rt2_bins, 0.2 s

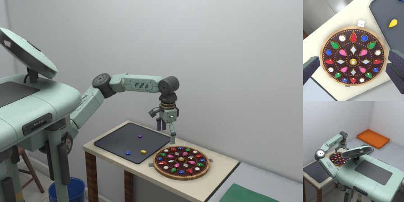R 528 -376 158, 0 0 -100, 66 75 0, 120. Base. Camera -656 -950 913, 80 44 -41, 49 -87 2

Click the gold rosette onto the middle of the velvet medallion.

1 128 128 128 128 128 128 0 128 128 128
